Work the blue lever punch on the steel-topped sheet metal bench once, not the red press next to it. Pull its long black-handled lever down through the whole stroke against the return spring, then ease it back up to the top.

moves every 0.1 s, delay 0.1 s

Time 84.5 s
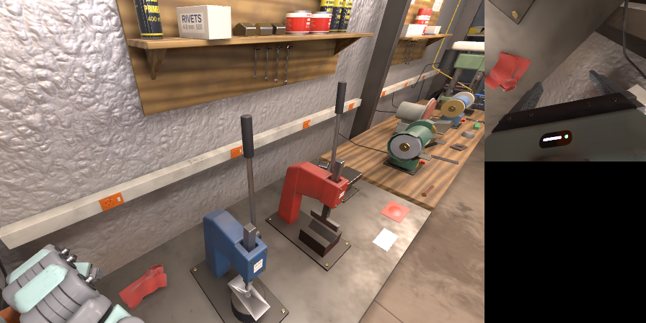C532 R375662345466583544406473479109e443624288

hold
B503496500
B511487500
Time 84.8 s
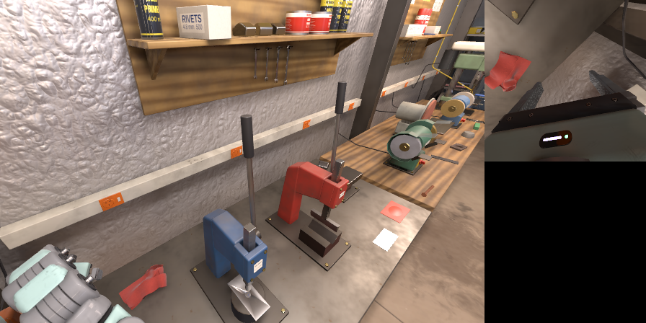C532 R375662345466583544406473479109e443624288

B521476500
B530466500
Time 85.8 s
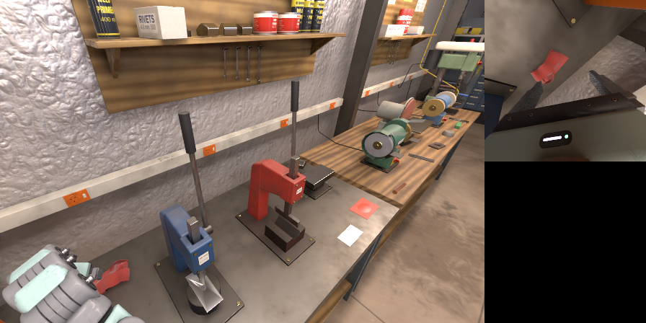C532 R375662345466583544406473479109e443624288

B502464500
B502453500
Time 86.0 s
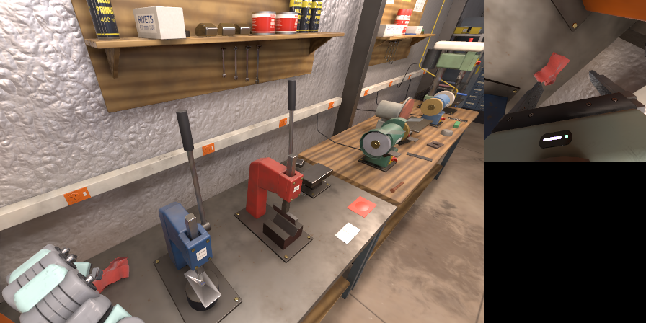C532 R375662345466583544406473479109e442624289

B503445500
B503441500
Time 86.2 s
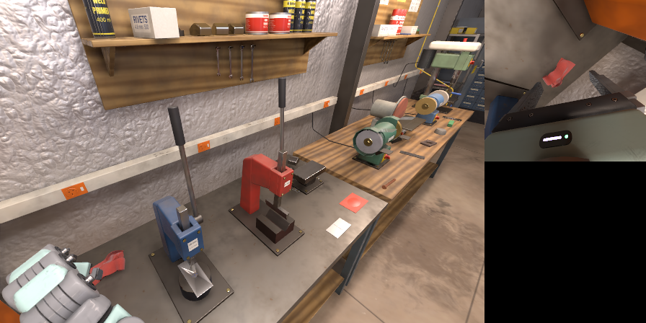C532 R375662345466583544406473479109e441624290

B503439500
B503441500
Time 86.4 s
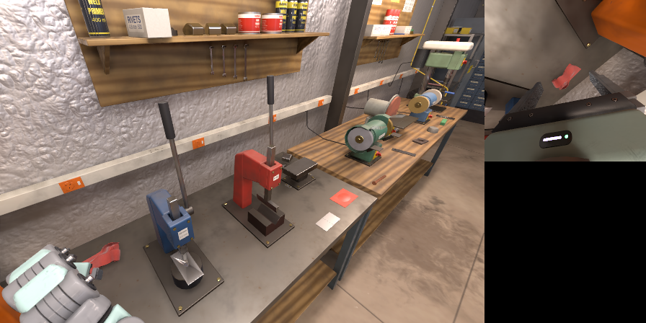C532 R375662345466583544406473479109e443624288

B503446500
B502455500
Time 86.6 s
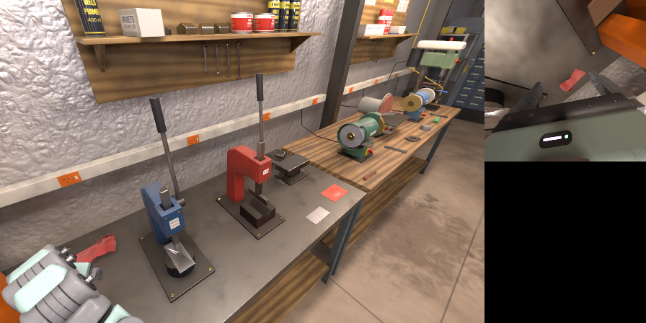C532 R375662344466583544406473479109e441624290

B502465500
B501478500
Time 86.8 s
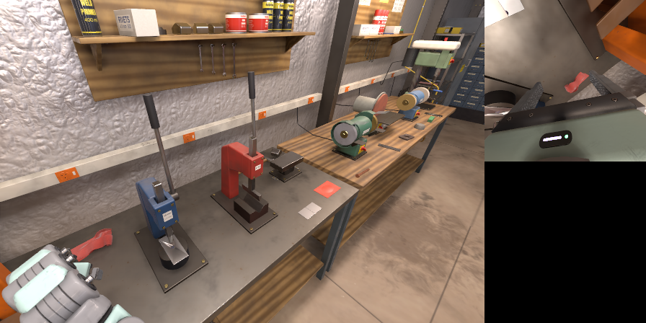C532 R375662344466583544406473479109e442624290

B500491500
hold
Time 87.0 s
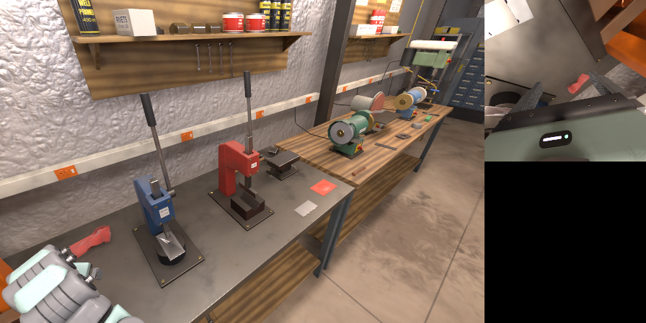C532 R375662344466583544406473479109e443624289

hold
hold
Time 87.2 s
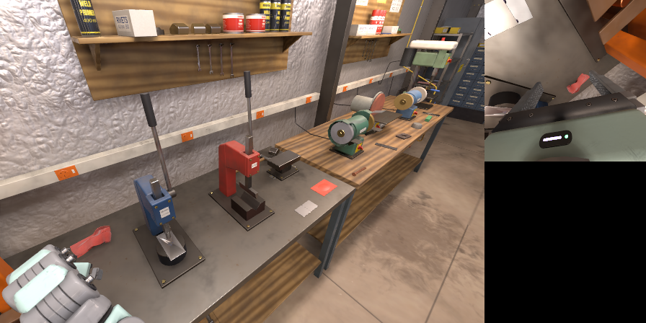C532 R375662345466583544406473479109e443624288

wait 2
R500499500
R500496500e500496500
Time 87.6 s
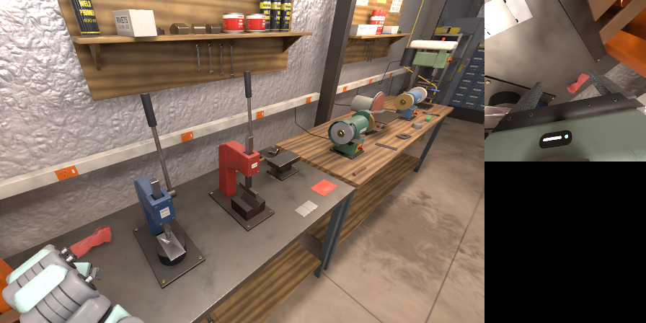C532 R375662345466583544406473479109e443624288

R500491500e500491500
R500486500e500486500
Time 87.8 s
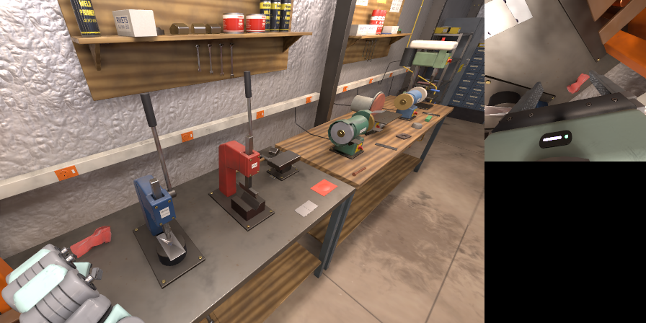C532 R375662345466583544406473479109e443624288

R500482500e500482500
R500477500e500477500
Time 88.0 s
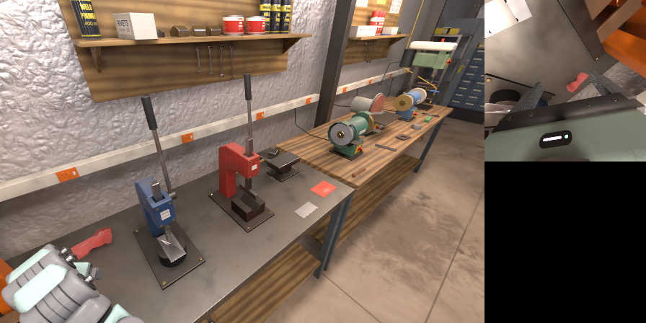C532 R375662345466583544406473479109e443623288

R500473500e500474501
R500473500e499474501
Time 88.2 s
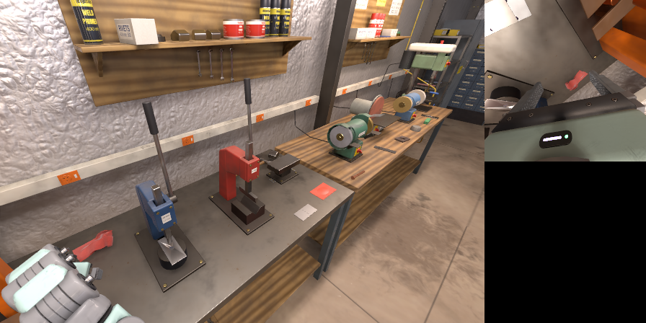C532 R375661345466583544406473479109e443624288

R500475501e499477501
R500477501e500477501
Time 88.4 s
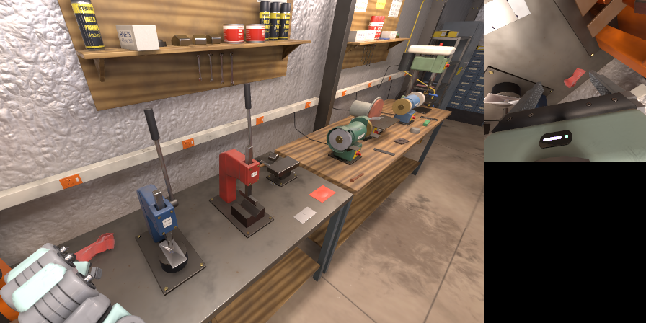C532 R375660345466583544406473479109e443622288

R500478500e500477500
R499478499e500477500
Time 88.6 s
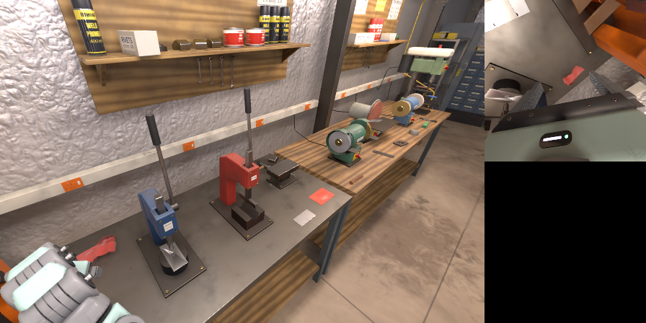C532 R375660345466583544406473479109e443622288

R500479500e499479501
R500479500e500479500
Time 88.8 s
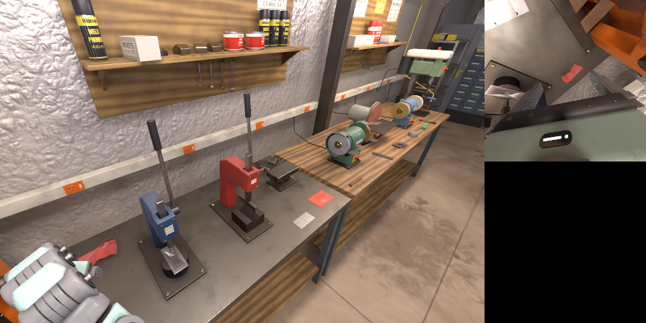C532 R375660345466583544406473479109e443623288

R500478500e500478500
R500477500e500477500
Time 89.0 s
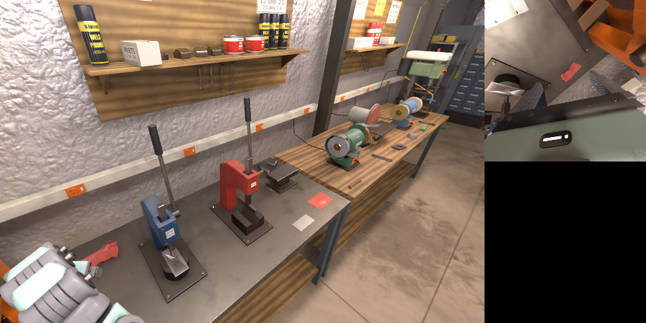C532 R375660345466583544406473479109e443623288

R500477501e500477500
R500476500e499477501
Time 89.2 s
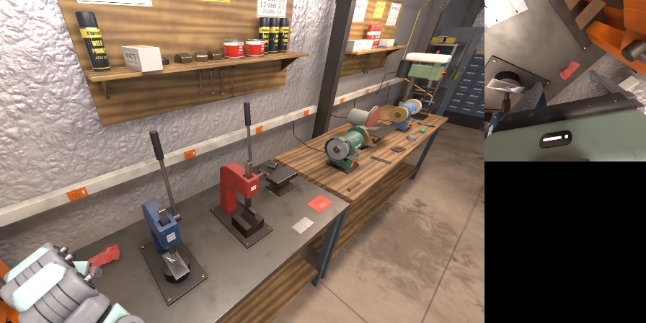C532 R375660345466583544406473479109e443623288

R500477499e500476500
R500477500e501476500
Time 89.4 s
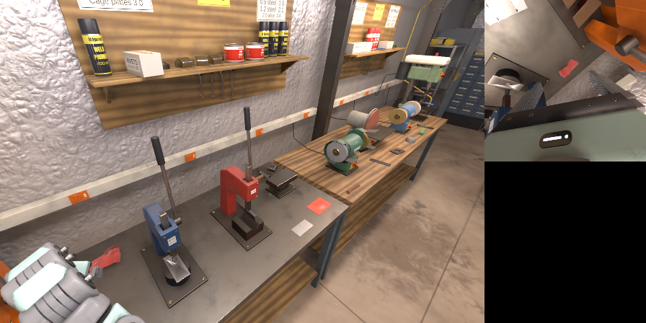C532 R375660345466583545406473479109e443622288

R499478500e500477500
R500478501e500478501
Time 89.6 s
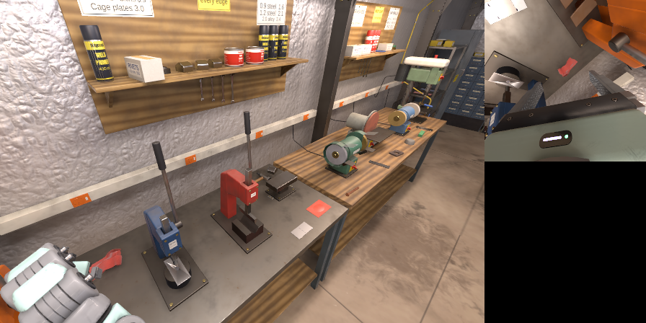C532 R375660345466583544406473479109e443623288

R500478500e500478500
R501476500e501477501
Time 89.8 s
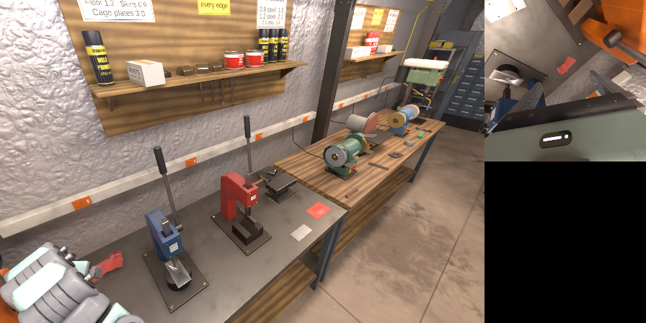C532 R375660345466583544406473479109e443623288

R500477500e500477500
R500481500e501478499
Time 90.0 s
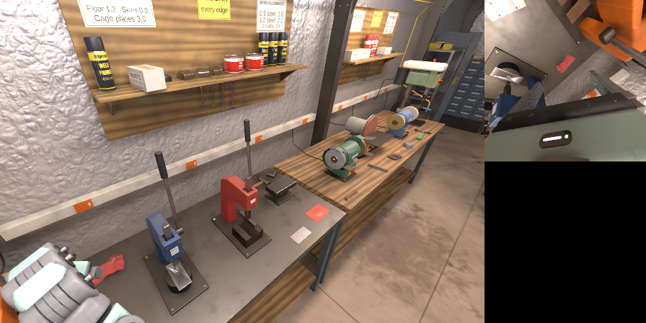C532 R375660345466583544406473479109e443623288

R500485500e501482499
R500490500e501489499
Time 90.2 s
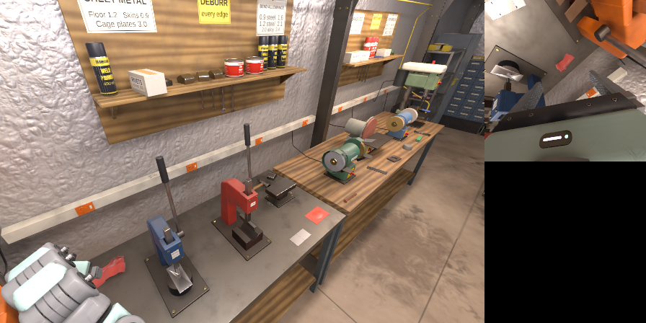C532 R375661345466583544406473479109e443623288

Re500495500
hold
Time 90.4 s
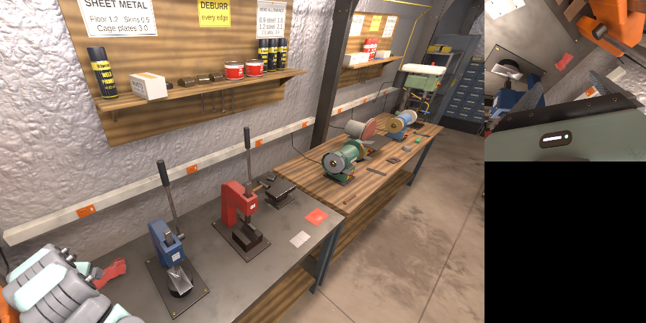C532 R375661345466583544406473479109e443623288

hold
R501501499
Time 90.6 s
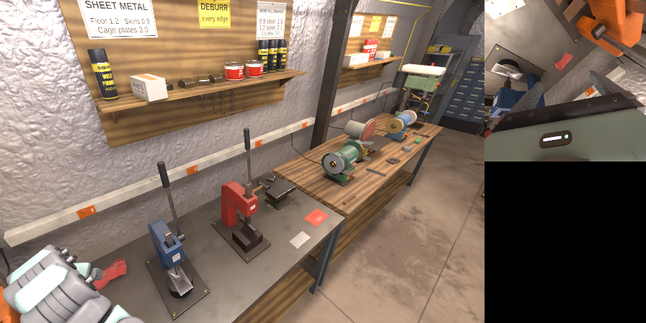C532 R375663345466583545406473479109e443625288

hold
hold
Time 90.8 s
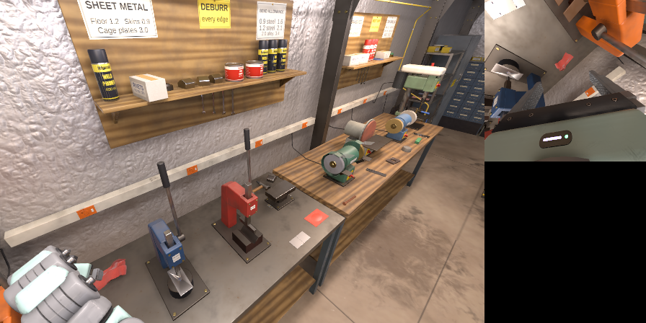C532 R375663345466583544406473479109e443625288

R498496503499505503460
R496491507498511507500
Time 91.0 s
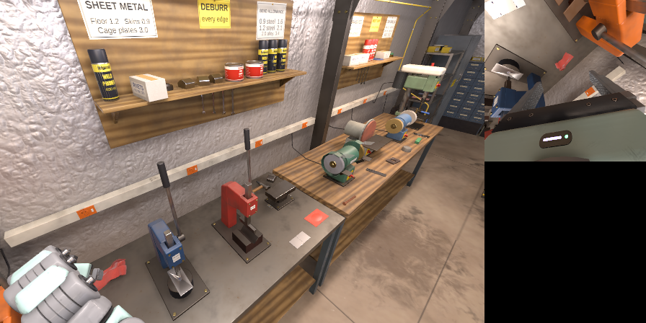C532 R375663345466583545406473480109e443625288

R495485512496517511500
R496481516496521513500
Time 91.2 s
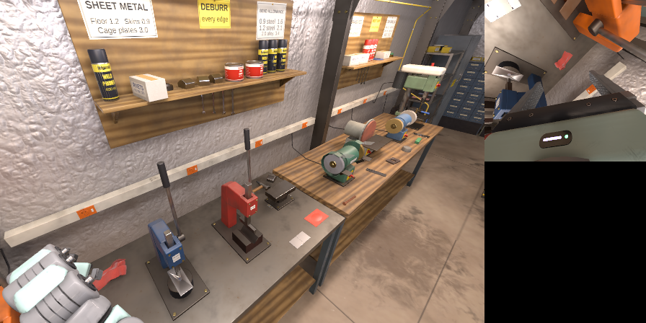C532 R374661346466582546406468487109e443624288

R496478518496524515500
R498478519495524515500
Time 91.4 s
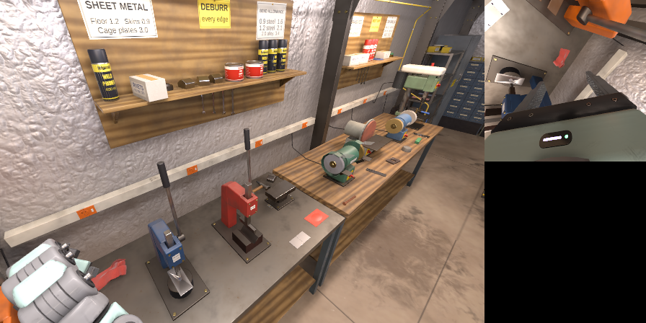C532 R373657349465580548409459502091e441623289

R501478520495524516500
R503478520496524516500e494496504
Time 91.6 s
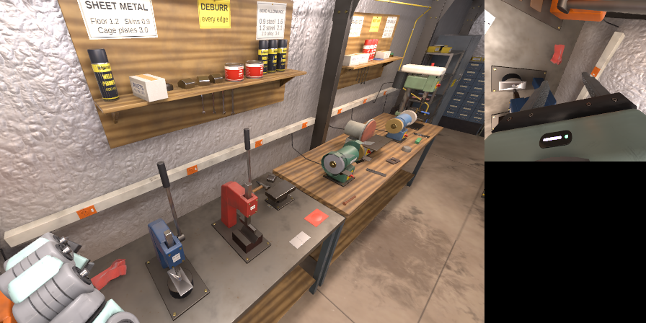C532 R373653353465578551416450520073e439621289

R506478520496524516500
R507478521496524516500
